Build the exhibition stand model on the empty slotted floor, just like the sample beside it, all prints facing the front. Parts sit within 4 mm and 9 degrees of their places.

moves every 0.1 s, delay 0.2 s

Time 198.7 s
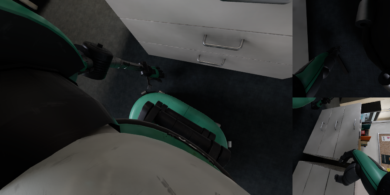C574 R620572212551570550430500571042t515518625i524575625m506576625r490540566l478539560e564477143 L437720289443581487422441479030t557396574i526357597m504347602r482355598l460377585e430585282 E534563

L500500500t498499500
Lt499500500
L500501500
hold
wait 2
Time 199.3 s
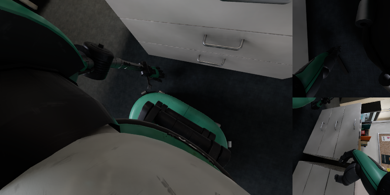C574 R620572212551570550430500571042t515518625i524575625m506576625r490540566l478539560e564477143 L437720289443581487422441479029t556396574i526357597m504347602r482355598l460377585e430585282 E534563

L500500500
hold
hold
L500500500
L500501500
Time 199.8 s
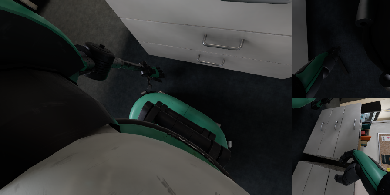C574 R620572212551570550430500571042t515518625i524575625m506576625r490540566l478539560e564477143 L437720289443581487422441479030t556396574i526357597m504346602r482355598l460377585e431585282 E534563

hold
hold
hold
hold
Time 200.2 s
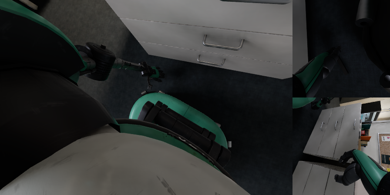C574 R620572212551570550430500571042t515518625i524575625m506576625r490540566l478539560e564477143 L437721289443581487422442479030t556396574i526357597m504346602r482355598l460377585e431585281 E534563

Lm500501501
L499501500
hold
L500500500
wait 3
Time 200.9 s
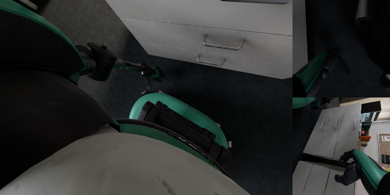C574 R620572212551570550430500571042t515518625i524575625m506576625r490540566l478539560e564477143 L437721289443581487422441479029t556396574i526357597m504347602r482355598l460377585e432586281 E534563

L500499500
L500497500
L499497499
L498497499
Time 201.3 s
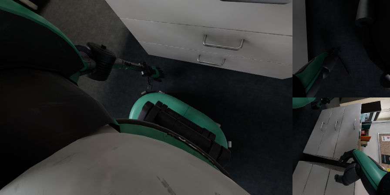C574 R620572212551570550430500571042t515518625i524575625m506576625r490540566l478539560e564477143 L437720289443581487422441479029t556396574i526357597m504347602r482355598l460377585e431585282 E534563

L497498498
L496498499
hold
L499500499
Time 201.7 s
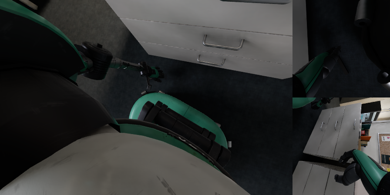C574 R620572212551570550430500571042t515518625i524575625m506576625r490540566l478539560e564477143 L436720289443581487422441479029t556396574i526357597m504347602r482355598l460377585e428584282 E534563

L500501499
hold
hold
hold
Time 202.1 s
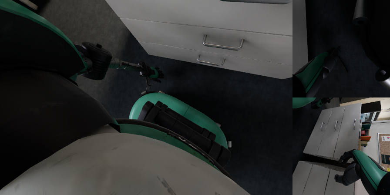C574 R620572212551570550430500571042t515518625i524575625m506576625r490540566l478539560e564477143 L436720288443581487422441479029t556396574i526357597m504347602r482355598l460377585e429585282 E534563

L499500500
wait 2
L500500500
L500501500
hold
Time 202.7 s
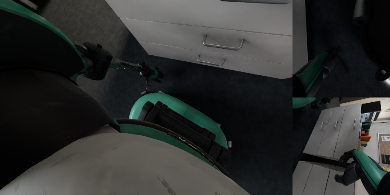C574 R620572212551570550430500571042t515518625i524575625m506576625r490540566l478539560e564477143 L436720288443581487422441479029t556396574i526357597m504347602r482355598l460377585e429585282 E534563

hold
hold
Lm500499499
L500501500
hold
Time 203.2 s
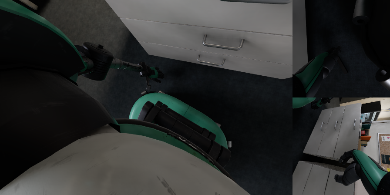C574 R620572212551570550430500571042t515518625i524575625m506576625r490540566l478539560e564477143 L436720288443581487422441479029t556396574i526357597m504347602r482355598l460377585e429585282 E534563

hold
Lm500501501
L500500500
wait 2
L500501500
hold
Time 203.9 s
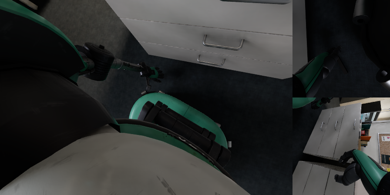C574 R620572212551570550430500571042t515518625i524575625m506576625r490540566l478539560e564477143 L436721288443581487422442479030t556396574i526357597m504347602r482355598l460377585e430585281 E534563

hold
L499499500
hold
hold
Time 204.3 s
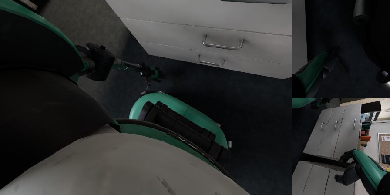C574 R620572212551570550430500571042t515518625i524575625m506576625r490540566l478539560e564477143 L436721288443581487421442479030t556396574i526357597m505346602r482355598l460377585e430585281 E534563

hold
Lm499501501
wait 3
L500501500
hold
hold
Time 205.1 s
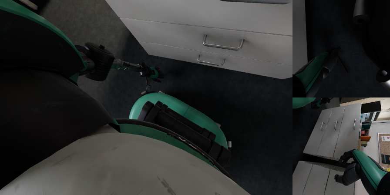C574 R620572212551570550430500571042t515518625i524575625m506576625r490540566l478539560e564477143 L436721288443581487422442479030t556396574i526357597m504347602r482355598l460377585e431585281 E534563

hold
hold
L500501500
Lm500501502
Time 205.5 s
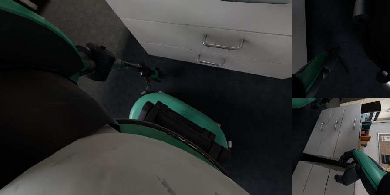C574 R620572212551570550430500571042t515518625i524575625m506576625r490540566l478539560e564477143 L436721288443581487421442479030t556396574i526357597m504347602r482355598l460377585e431585281 E534563

hold
hold
Lm499502502
Lm499503503
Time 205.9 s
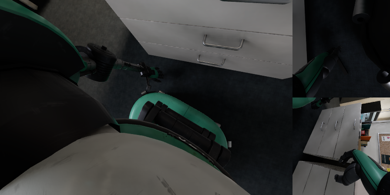C574 R620572212551570550430500571042t515518625i524575625m506576625r490540566l478539560e564477143 L436721288443581487422442479030t556396574i526357597m504347602r482355598l460377585e432586281 E534563

hold
L500498500m500500499
L500497500
L499497500m501498497
